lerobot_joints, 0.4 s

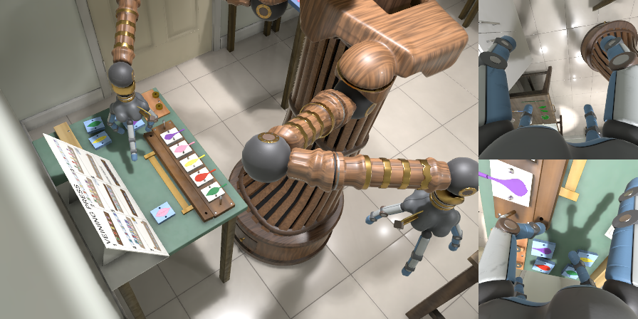R joints 49 97 -109 111 90 -70 81, 629 -233 74, -1 0 -100, 94 -35 -1, 75, tips 0 -48 179, 140 0 163, 0 47 179, -146 0 157. L joints 14 107 72 132 -114 -91 -17, 148 626 345, 0 0 -100, 68 -74 0, 195, tips 0 110 179, 110 0 179, 0 -110 179, -110 0 179. Torso joints 284. Camera 831 803 1383, -31 -47 -83, -88 48 6
{"right_j1.pos": 49.3, "right_j2.pos": 96.5, "right_j3.pos": -108.8, "right_j4.pos": 111.1, "right_j5.pos": 89.7, "right_j6.pos": -70.0, "right_j7.pos": 81.5, "right_grip.pos": 39, "right_thumb_x.pos": 0.0, "right_thumb_y.pos": -47.7, "right_thumb_z.pos": 178.7, "right_index_x.pos": 140.0, "right_index_y.pos": 0.0, "right_index_z.pos": 162.8, "right_middle_x.pos": -0.3, "right_middle_y.pos": 47.3, "right_middle_z.pos": 178.7, "right_ring_x.pos": -145.5, "right_ring_y.pos": 0.0, "right_ring_z.pos": 157.4, "left_j1.pos": 14.5, "left_j2.pos": 107.3, "left_j3.pos": 72.5, "left_j4.pos": 132.4, "left_j5.pos": -114.3, "left_j6.pos": -90.8, "left_j7.pos": -17.1, "left_grip.pos": 100, "left_thumb_x.pos": 0.0, "left_thumb_y.pos": 109.8, "left_thumb_z.pos": 178.8, "left_index_x.pos": 109.8, "left_index_y.pos": 0.0, "left_index_z.pos": 178.8, "left_middle_x.pos": 0.0, "left_middle_y.pos": -109.8, "left_middle_z.pos": 178.8, "left_ring_x.pos": -109.8, "left_ring_y.pos": 0.0, "left_ring_z.pos": 178.8, "t1.pos": 284.4}

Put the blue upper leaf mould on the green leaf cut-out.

{"right_j1.pos": 50.8, "right_j2.pos": 94.1, "right_j3.pos": -108.9, "right_j4.pos": 95.6, "right_j5.pos": 92.2, "right_j6.pos": -70.8, "right_j7.pos": 52.3, "right_grip.pos": 39, "right_thumb_x.pos": 0.0, "right_thumb_y.pos": -47.9, "right_thumb_z.pos": 178.6, "right_index_x.pos": 145.7, "right_index_y.pos": 0.0, "right_index_z.pos": 157.1, "right_middle_x.pos": -0.3, "right_middle_y.pos": 48.1, "right_middle_z.pos": 178.3, "right_ring_x.pos": -145.4, "right_ring_y.pos": 0.0, "right_ring_z.pos": 157.7, "left_j1.pos": 14.5, "left_j2.pos": 107.0, "left_j3.pos": 73.1, "left_j4.pos": 132.8, "left_j5.pos": -113.6, "left_j6.pos": -90.5, "left_j7.pos": -17.3, "left_grip.pos": 100, "left_thumb_x.pos": 0.0, "left_thumb_y.pos": 109.8, "left_thumb_z.pos": 178.8, "left_index_x.pos": 109.9, "left_index_y.pos": 0.0, "left_index_z.pos": 178.8, "left_middle_x.pos": 0.0, "left_middle_y.pos": -109.9, "left_middle_z.pos": 178.8, "left_ring_x.pos": -109.9, "left_ring_y.pos": 0.0, "left_ring_z.pos": 178.8, "t1.pos": 290.4}
